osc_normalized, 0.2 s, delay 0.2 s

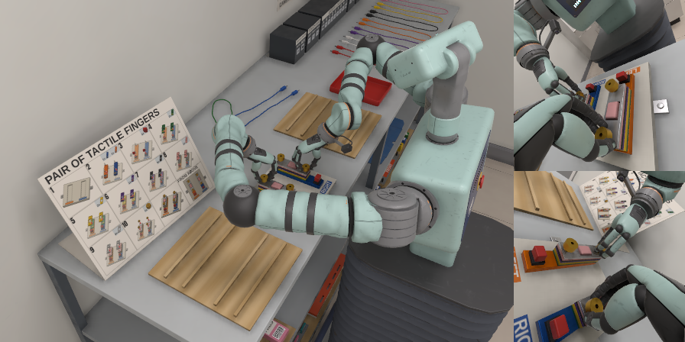R 387 -47 916, -1 0 -100, 88 48 -1, 16, tips 11 25 104, 17 54 105, 3 53 105. L 472 58 916, 0 0 -100, 72 70 0, 15, tips 14 -27 104, 17 -54 105, 3 -54 105. Base. Camera 11 926 1847, 36 -64 -68, -87 -50 1

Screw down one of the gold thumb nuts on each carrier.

[0.002, 0.006, 0.001, -0.003, -0.013, -0.025, 0.97, 0.000, 0.000, 0.000, 0.000, 0.000, 0.000, 0.000, 0.000, 0.000, -0.001, 0.005, 0.005, -0.005, 0.004, -0.030, 0.99, 0.000, 0.000, 0.000, 0.000, 0.000, 0.000, 0.000, 0.000, 0.000, 0.000, 0.000, 0.000]
